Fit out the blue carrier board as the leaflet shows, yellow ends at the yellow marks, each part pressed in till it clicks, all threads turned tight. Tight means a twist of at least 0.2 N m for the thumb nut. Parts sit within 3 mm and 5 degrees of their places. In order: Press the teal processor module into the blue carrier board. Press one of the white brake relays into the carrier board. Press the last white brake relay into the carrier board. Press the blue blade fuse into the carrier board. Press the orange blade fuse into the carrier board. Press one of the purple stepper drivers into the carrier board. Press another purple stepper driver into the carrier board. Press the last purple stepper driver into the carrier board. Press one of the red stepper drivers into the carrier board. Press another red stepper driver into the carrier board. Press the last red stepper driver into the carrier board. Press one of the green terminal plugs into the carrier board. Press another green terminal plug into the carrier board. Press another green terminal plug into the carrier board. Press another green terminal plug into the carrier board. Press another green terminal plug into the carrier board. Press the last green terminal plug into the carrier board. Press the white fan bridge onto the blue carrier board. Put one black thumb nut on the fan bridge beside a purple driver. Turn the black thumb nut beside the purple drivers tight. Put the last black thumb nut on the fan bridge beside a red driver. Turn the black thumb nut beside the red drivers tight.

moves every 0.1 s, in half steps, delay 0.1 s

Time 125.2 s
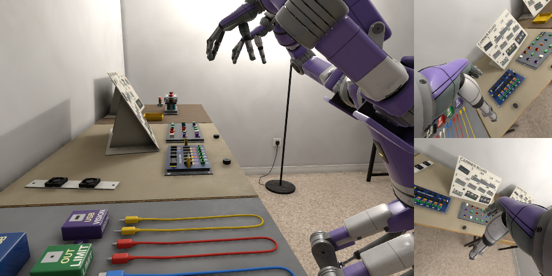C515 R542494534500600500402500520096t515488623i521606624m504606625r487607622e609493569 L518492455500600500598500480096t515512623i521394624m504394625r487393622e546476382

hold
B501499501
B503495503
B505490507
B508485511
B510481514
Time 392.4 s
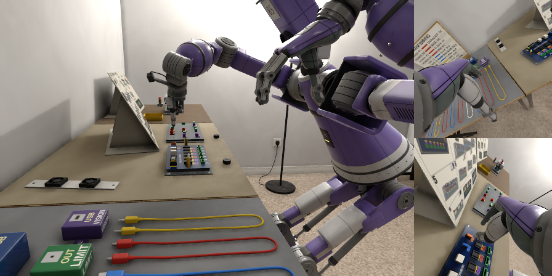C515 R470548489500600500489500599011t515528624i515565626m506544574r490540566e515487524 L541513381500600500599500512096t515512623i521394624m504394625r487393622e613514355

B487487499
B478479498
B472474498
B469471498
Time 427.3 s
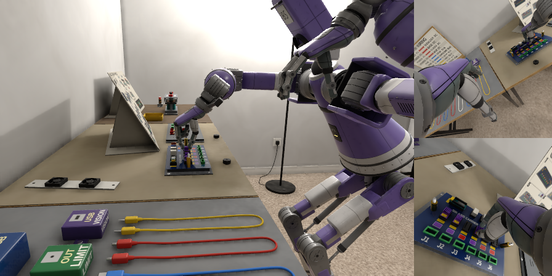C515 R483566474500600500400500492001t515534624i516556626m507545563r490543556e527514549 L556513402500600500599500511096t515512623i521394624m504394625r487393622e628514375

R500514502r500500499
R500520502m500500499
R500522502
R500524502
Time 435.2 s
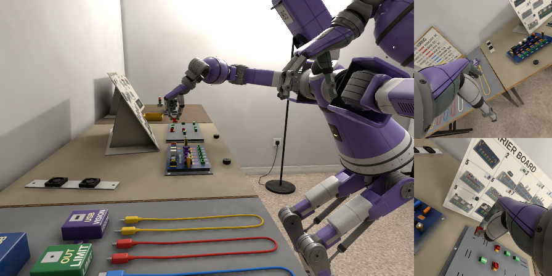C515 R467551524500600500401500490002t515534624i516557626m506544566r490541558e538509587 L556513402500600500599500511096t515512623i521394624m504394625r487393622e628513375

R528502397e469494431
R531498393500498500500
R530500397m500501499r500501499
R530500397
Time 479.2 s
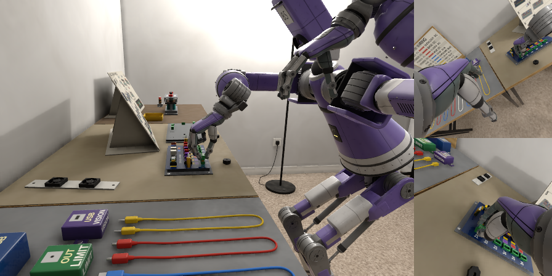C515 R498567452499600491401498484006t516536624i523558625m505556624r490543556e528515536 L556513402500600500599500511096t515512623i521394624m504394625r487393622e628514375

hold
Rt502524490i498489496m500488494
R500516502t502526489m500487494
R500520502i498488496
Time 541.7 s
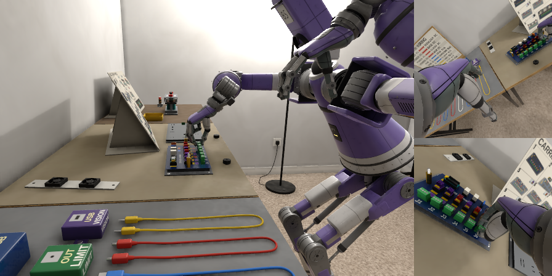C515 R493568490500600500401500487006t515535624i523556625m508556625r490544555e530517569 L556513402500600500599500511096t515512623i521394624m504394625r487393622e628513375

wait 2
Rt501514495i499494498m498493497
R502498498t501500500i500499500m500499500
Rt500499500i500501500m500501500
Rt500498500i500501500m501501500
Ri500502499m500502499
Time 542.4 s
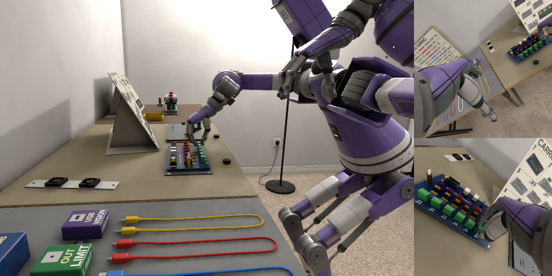C515 R493567490500600500401500487010t515533624i523558625m509558626r490544555e530517569 L556513402500600500599500511096t515512623i521394624m504394625r487393622e628513375

R500500500t500498499i500503499m500502499
Rt500494500i500508500m500510499r500498504
Rt500495500m499508500r500499505
Ri501505501m498506501r500499505
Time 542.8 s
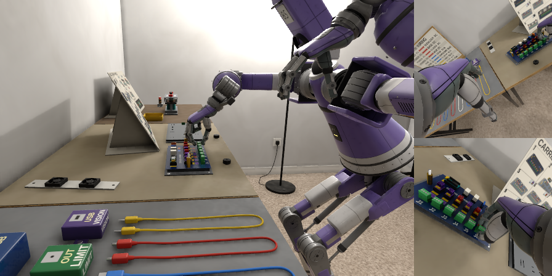C515 R493567490500600500401500487019t515529624i523563625m509563625r490542557e530517569 L556513402500600500599500511096t515512623i521394624m504394625r487393622e629513375

R500500500r500499506
R500492500m499500500
R500478500r500499504
R502456500r500499503
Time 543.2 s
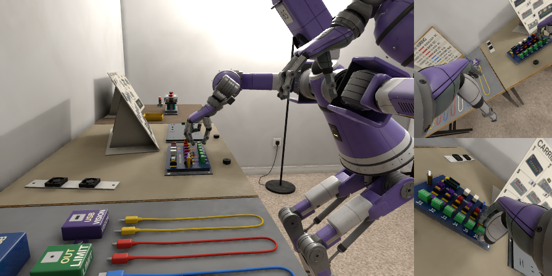C515 R493566490500600500401500487024t515527624i524567625m507567625r490541564e530516569 L556513402500600500599500511096t515512623i521394624m504394625r487393622e629513375

R506440502
R518434503
R528438503
R534452503
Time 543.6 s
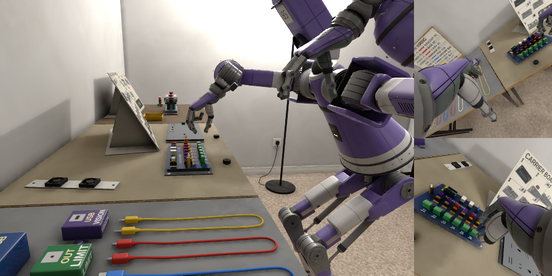C515 R496554490500600500401500487024t515527624i524566625m507567625r490540566e530511569 L556513402500600500599500511096t515512623i521394624m504394625r487393622e629513375

R536474504
R528488503
R518496503
R510500502
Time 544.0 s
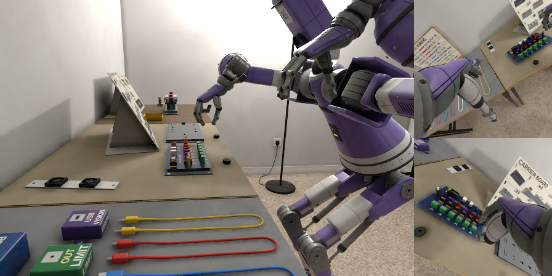C515 R502548491499600500401499487024t515527624i524566625m507567625r490540566e531507570 L556513402500600500599500511096t515512623i521394624m504394625r487393622e629513375

hold
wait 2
B501501501
B503505504
B507510510
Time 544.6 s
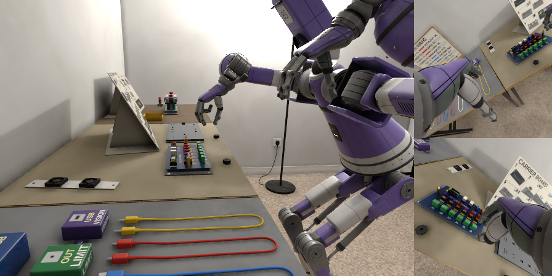C515 R503548491500600500401500486024t515527624i524566625m507567625r490540566e530507569 L556513401500600500599500511096t515512623i521394624m504394625r487393622e629513374

B511516515
B514521519
B517526523
R500500498 B519529527
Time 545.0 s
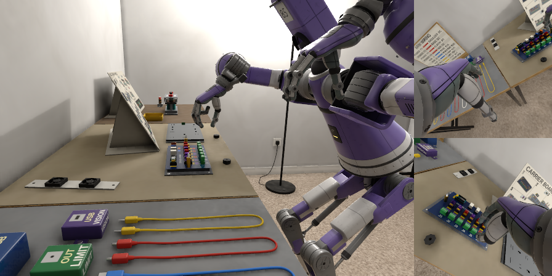C515 R500548479500600500402500483024t515527624i524566625m507567625r490540566e524507560 L557513392500600500599500515096t515512623i521394624m504394625r487393622e630513368

B521532531
B522535533
B524538535
B524538535
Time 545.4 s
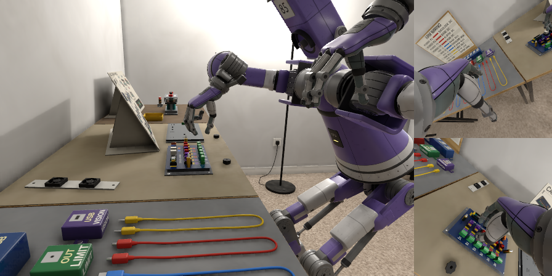C515 R496548453500600500403500474024t515527624i524566625m507567625r490540566e513507535 L560513371500600500597500524096t515512623i521394624m504394625r487393622e635513354

B524538535
B524537535
B523536534
B522534532
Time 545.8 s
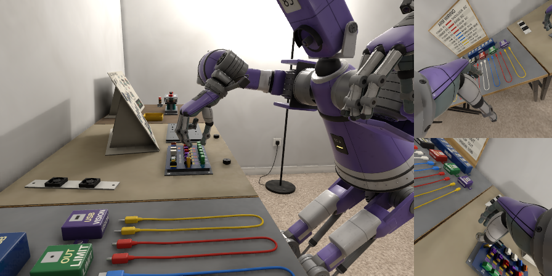C515 R493548422500600500407500464024t515527624i524566625m507567625r490540566e502507505 L566513347500600500594500533096t515512623i521394624m504394625r487393622e642513338

B520531528
B518527525
B515523522
B511517517
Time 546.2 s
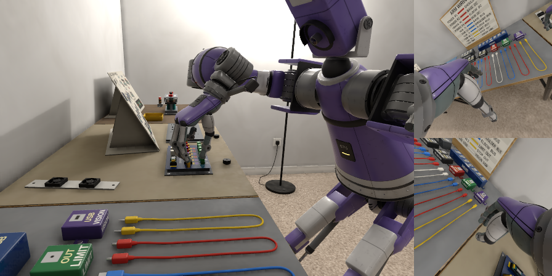C515 R494548395500600500410500456024t515527624i524566625m507567625r490540566e495507479 L573513327500600500591500542096t515512623i521394624m504394625r487393622e650513324

B508513512
B505507507
hold
hold
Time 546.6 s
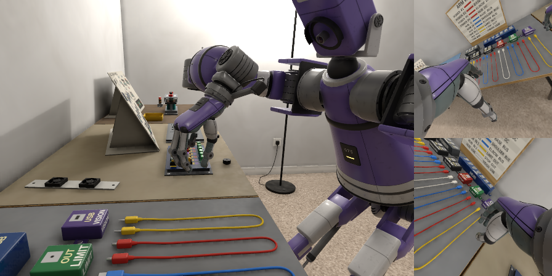C515 R495548384500600500412500453024t515527624i524566625m507567625r490540566e493507468 L576513318500600500589500545096t515512623i521394624m504394625r487393622e654513319

hold
hold
hold
hold
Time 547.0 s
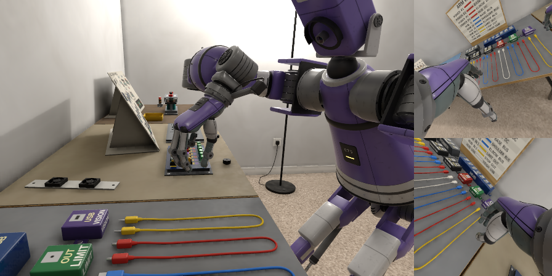C515 R495548384500600500412500453024t515527624i524566625m507567625r490540566e493507468 L576513319500600500589500545096t515512623i521394624m504394625r487393622e653513319

hold
E496500
E478500
E449500
E415500
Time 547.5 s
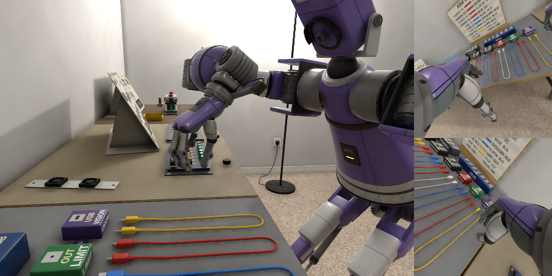C515 R495548384500600500412500453024t515527624i524566625m507567625r490540566e493507468 L576513319500600500589500545096t515512623i521394624m504394625r487393622e653513319

E385500
E363500
E350500
E351500
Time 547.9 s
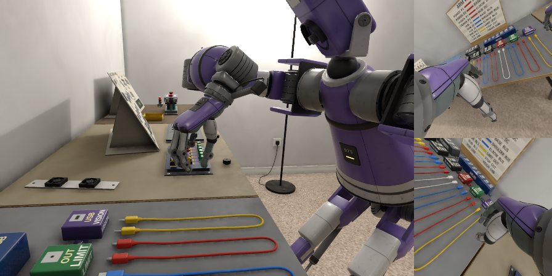C515 R495548384500600500412500453024t515527624i524566625m507567625r490540566e493507468 L576513319500600500589500545096t515512623i521394624m504394625r487393622e653513319

E363500
E386500
E418500
hold
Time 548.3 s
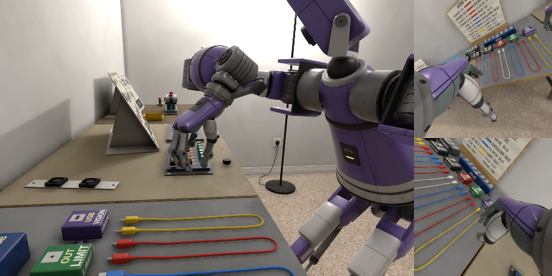C515 R495548384500600500412500453024t515527624i524566625m507567625r490540566e493507468 L576513319500600500589500545096t515512623i521394624m504394625r487393622e653513319

hold
hold
hold
hold
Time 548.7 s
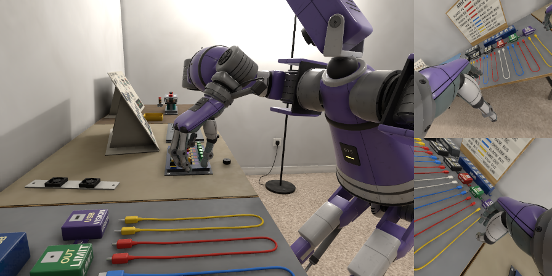C515 R495548384500600500412500453024t515527624i524566625m507567625r490540566e493507468 L576513319500600500589500545096t515512623i521394624m504394625r487393622e653513319

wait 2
R493500513500502500500t500495500i500505500m500505500
R484502529500506500500t500490500i500510500m500510500
R469502553500512500500t500486500i500514500m500514500
R454504572500516500500
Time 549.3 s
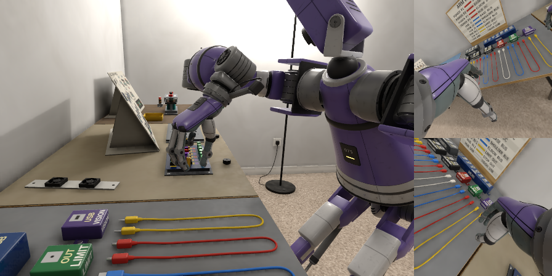C515 R493548387500600500411500454033t515523624i524571625m507571625r490540566e493507471 L576513319500600500589500545096t515512623i521394624m504394625r487393622e653513319

R438504582500518500500
R426504581500520500500
R412502566500522500500
R402502550500522500500
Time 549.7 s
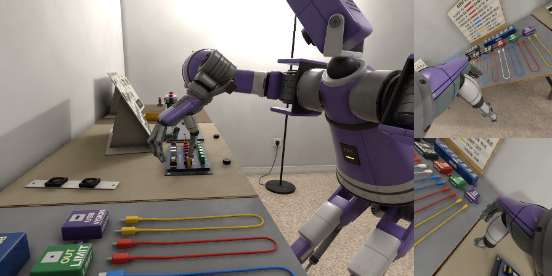C515 R481549403500600499406500466053t515513624i524581625m507581625r490540566e494509487 L576513319500600500589500545096t515512623i521394624m504394625r487393622e654513319

R395502535501520499500
R390500525501520501500
R387500520501522501500
R389500515501522501500
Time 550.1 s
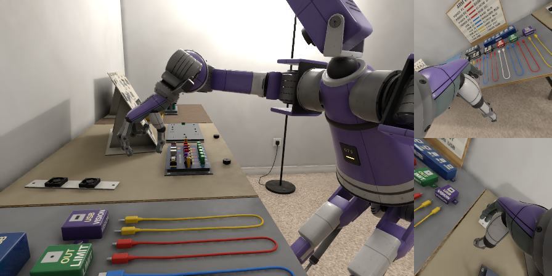C515 R459549411501600500402501481054t515512624i524581625m507581625r490540566e495510491 L576513319500600500589500545096t515512623i521394624m504394625r487393622e654513319

R390504514499520501500
R391510515499520501500
R404530514500516503500
R420550509500512503500
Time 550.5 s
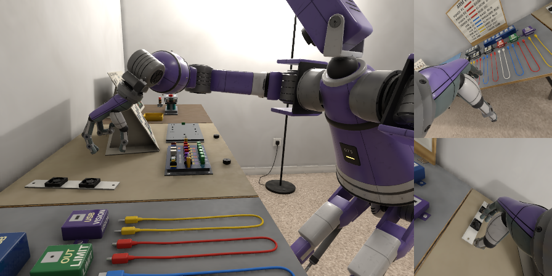C515 R433551416501600500400501498054t515512624i524581625m507581625r490540566e493512482 L576513319500600500589500545096t515512623i521394624m504394625r487393622e653513319

R448562505500508503500
R473562502
R490546499
R497528497
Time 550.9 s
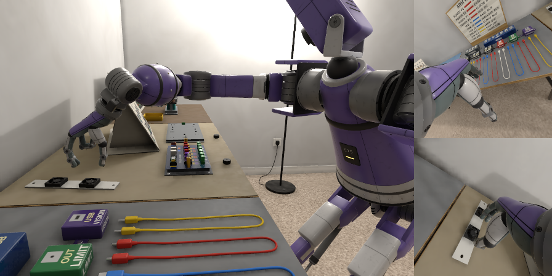C515 R423563417501600500400501503054t515512624i524581625m507581625r490540566e492517478 L576513319500600500589500545096t515512623i521394624m504394625r487393622e653513319

R500514497
hold
hold
hold
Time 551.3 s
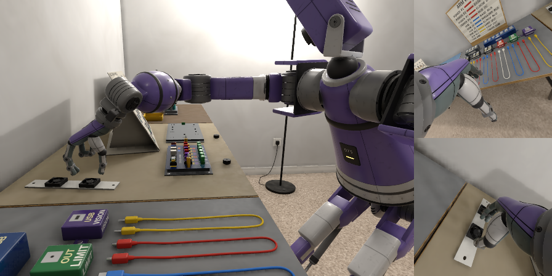C515 R423566417500600500400500503054t515512624i524581625m507581625r490540566e492518478 L576513319500600500589500545096t515512623i521394624m504394625r487393622e653513319

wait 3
R500508500
R501518499
R501526499
R501526499
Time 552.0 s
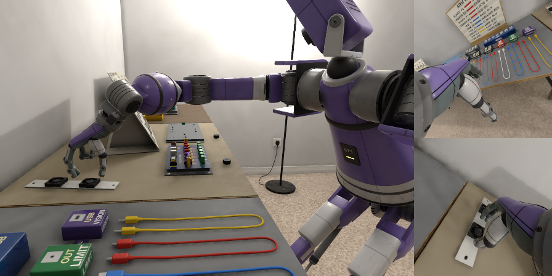C515 R423568417500600500400500503054t515512624i524581625m507581625r490540566e492519478 L576513319500600500589500545096t515512623i521394624m504394625r487393622e653513319

R500522500
R500516500t500504500i500497500m499497500
Rt500506500i500495500m499495500
R500504500i500495500m500495500
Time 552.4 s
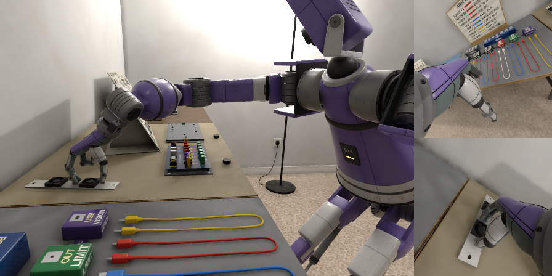C515 R423573416500600500400500503051t515514624i524580625m506580625r490540566e493521477 L576513319500600500589500545096t515512623i521394624m504394625r487393622e653513319

Rt500504500i500495500m500495500
R500504500t500503500i500495500m500495500
Rt500503500i500495500m500495500
Rt500503500i500495500m500495500
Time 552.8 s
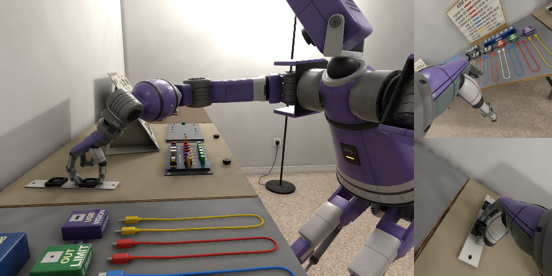C515 R423573416500600500400500503040t515519624i524574625m506574625r490540566e493521477 L576513319500600500589500545096t515512623i521394624m504394625r487393622e653513319

Rt500504500i500495500m500495500
Rt500502500i499498500m500499500
Rt501511498i499495498m500496498r500500498
Rt502519496i499492498m500493497r500500497
Rt502522495i499490498m500491497
Rt502522495i499489498m500490497r500500497
